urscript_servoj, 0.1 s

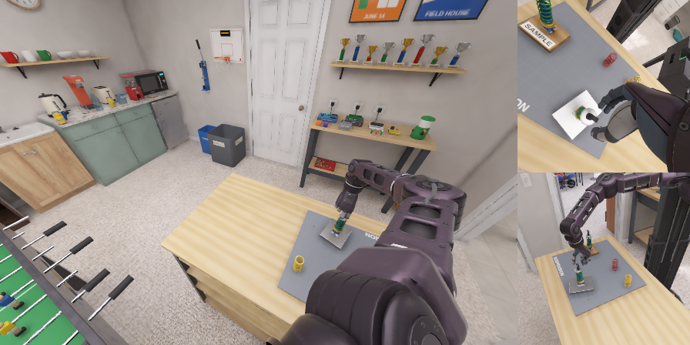R joints -51 81 30 60 103 -78 -147, 217 -634 191, 12 -40 -91, -27 87 -42, 32, tips 10 16 104, 20 61 105, 5 61 105, -9 34 55, -18 33 49. Torso joints 894. Base. Head -42 38. Camera 113 -62 753, 58 -52 -62, -67 -74 0
servoj([-0.8959, 1.4070, 0.5271, 1.0445, 1.7966, -1.3684, -2.5583])
rq_move(152)
set_thumb([0.010, 0.016, 0.104])
set_index([0.020, 0.061, 0.105])
set_middle([0.005, 0.061, 0.105])
set_ring([-0.009, 0.034, 0.055])
set_little([-0.018, 0.033, 0.049])
set_torso([0.894])
set_base([0.000, 0.000, 0.0000])
set_head([-0.7321, 0.6671])

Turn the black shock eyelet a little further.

servoj([-0.8743, 1.4304, 0.4819, 1.0008, 1.8290, -1.3647, -2.5886])
rq_move(153)
set_thumb([0.012, 0.017, 0.105])
set_base([0.000, 0.000, 0.0001])
